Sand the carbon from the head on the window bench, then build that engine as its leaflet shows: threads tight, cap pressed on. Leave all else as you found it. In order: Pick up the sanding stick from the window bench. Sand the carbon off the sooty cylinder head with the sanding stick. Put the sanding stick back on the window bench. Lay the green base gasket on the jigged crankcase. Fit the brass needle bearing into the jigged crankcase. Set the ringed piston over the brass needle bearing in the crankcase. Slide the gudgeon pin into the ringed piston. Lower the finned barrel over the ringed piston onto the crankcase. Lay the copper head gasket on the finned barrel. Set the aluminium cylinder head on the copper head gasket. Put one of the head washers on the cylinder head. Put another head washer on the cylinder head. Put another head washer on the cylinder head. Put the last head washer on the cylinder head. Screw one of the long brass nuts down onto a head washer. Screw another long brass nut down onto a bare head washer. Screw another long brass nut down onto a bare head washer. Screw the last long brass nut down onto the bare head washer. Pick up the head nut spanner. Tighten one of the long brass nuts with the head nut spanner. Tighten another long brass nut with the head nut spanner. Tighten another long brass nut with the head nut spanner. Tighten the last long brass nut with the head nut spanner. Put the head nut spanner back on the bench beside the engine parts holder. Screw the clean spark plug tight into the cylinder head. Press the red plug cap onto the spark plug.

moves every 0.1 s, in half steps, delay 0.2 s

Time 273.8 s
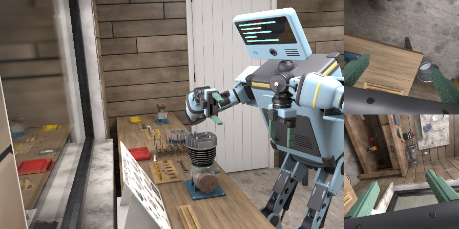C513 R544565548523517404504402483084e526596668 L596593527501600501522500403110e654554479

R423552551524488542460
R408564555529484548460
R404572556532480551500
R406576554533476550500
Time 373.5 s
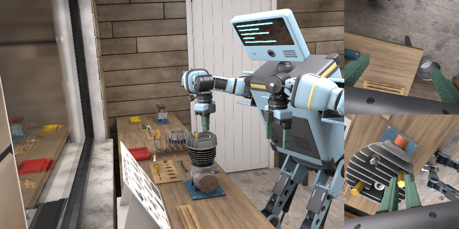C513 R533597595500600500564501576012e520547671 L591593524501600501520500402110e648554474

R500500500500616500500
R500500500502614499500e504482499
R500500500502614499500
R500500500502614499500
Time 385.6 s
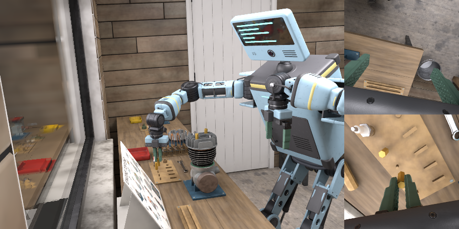C513 R475642631500600500599500486012e522567688 L591593524501600501520500402110e648554474

R555404450500402497500e501460494
R557406449500402497500e500464490
R557410449500402500500e499466486
R556408448500402500500e497462480
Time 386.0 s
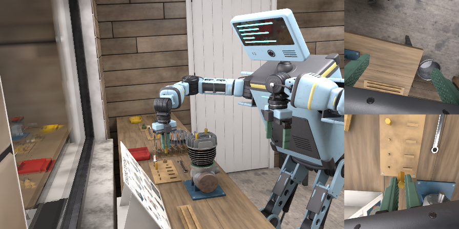C513 R487621620500600500583500555012e522558688 L591593524501600501520500402110e648554474

R557410446499400498500e498462471
R560414447500402497500e498464464
R563414444499402498500e498462458
R566418442499400498500e499464453
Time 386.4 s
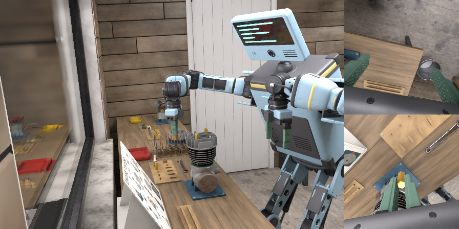C513 R500601609500600500523500597012e522550684 L591593524501600501520500402110e648554474

R568422438500400500500e500466447
R573432434500400500500e500470434
R577448429499402498500e502476433
R579470429499404498500e502486430
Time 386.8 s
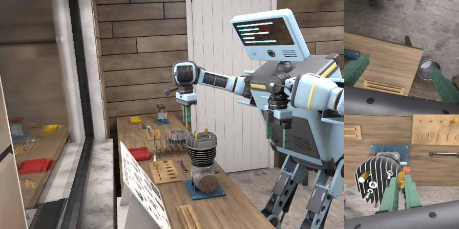C513 R515583596499600500449500586012e522542674 L591593524501600501520500402110e648554474

R573498437499410498500e502498436
R558526448499424498500
R536540468499450498500
R517540487500476500500
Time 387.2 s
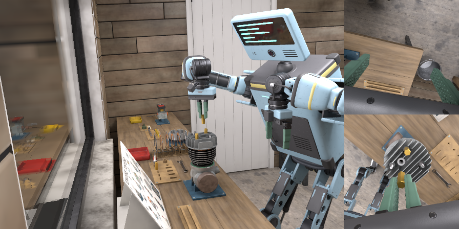C513 R531579582500600500405500533012e523538659 L591593524501600501520500402110e648554474

R505524496500492500500
hold
R500500500
R500500500
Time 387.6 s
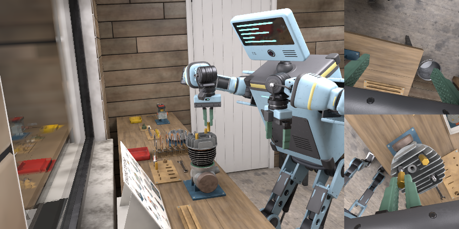C513 R535586579500600500401500515012e522543654 L591593524501600501520500402110e648554474

R501502502498498501500
R502512506498482501500
R504520509500470500500
R506520508500474500500
R505516504500486500500
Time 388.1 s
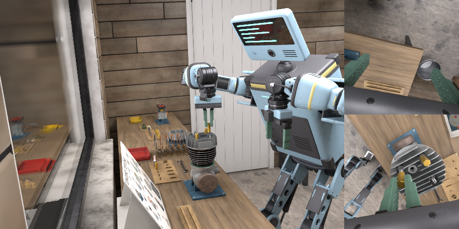C513 R535588580500600500400500507012e521544655 L591593524501600501520500402110e648554474

R501512502
R500510500500498500500
R500506500e501494504
Re501494502
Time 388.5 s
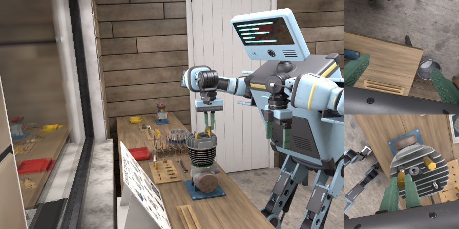C513 R536591580500600500400500497012e521546655 L591593524501600501520500402110e648554474

hold
hold
hold
hold
